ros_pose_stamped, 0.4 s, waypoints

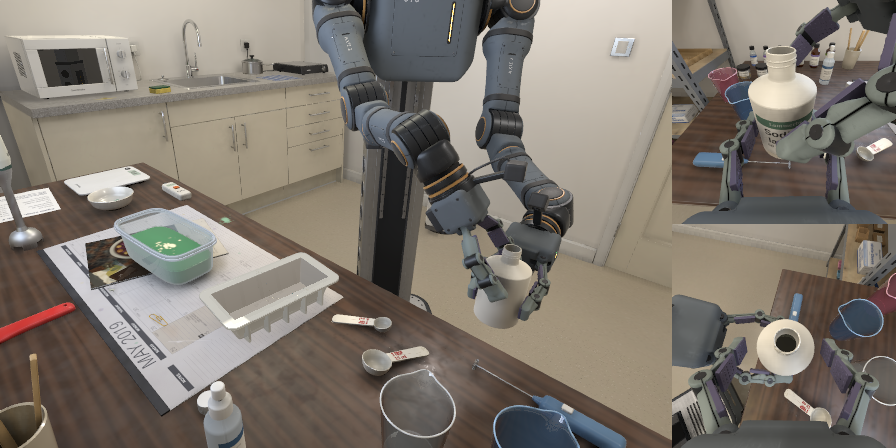R 695 20 183, 36 55 -75, 83 -55 0, 95. L 696 19 148, 72 -64 -28, -66 -75 0, 62. Camera 1157 -243 501, -89 4 -45, 3 100 2
right_pose: {position: {x: 0.6953, y: 0.0199, z: 0.1831}, orientation: {x: -0.824, y: -0.445, z: -0.309, w: 0.164}}
right_gripper: {position: 0.0950}
left_pose: {position: {x: 0.6956, y: 0.0186, z: 0.1478}, orientation: {x: 0.748, y: -0.283, z: 0.561, w: 0.213}}
left_gripper: {position: 0.0618}

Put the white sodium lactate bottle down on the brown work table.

right_pose: {position: {x: 0.6946, y: 0.0200, z: 0.1838}, orientation: {x: -0.826, y: -0.441, z: -0.310, w: 0.163}}
right_gripper: {position: 0.0560}
left_pose: {position: {x: 0.6953, y: 0.0186, z: 0.1484}, orientation: {x: 0.748, y: -0.284, z: 0.561, w: 0.213}}
left_gripper: {position: 0.0556}
